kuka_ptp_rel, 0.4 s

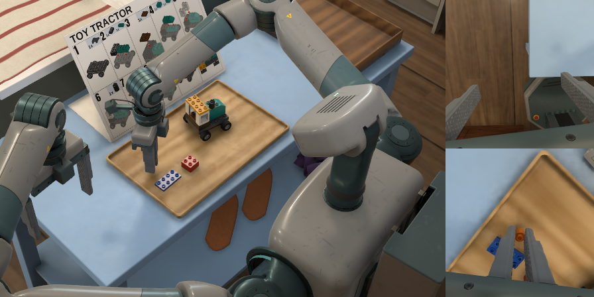R joints 105 23 -114 102 -80 70 49, 586 -77 37, 0 0 -100, 44 -90 0, 14. L joints 111 49 -87 113 -69 102 -113, 518 253 247, 0 0 -100, 0 -100 0, 128. Torso joints 579. Camera -217 749 1358, 39 -55 -74, -79 -61 3

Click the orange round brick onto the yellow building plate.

R: PTP_REL {A1 4.62, A2 9.94, A3 1.27, A4 2.02, A5 3.11, A6 4.94, A7 -24.41}
R: GRIP(0.0)
L: PTP_REL {A1 -0.04, A2 0.03, A3 -0.01, A4 -0.06, A5 -0.03, A6 0.00, A7 -0.09}
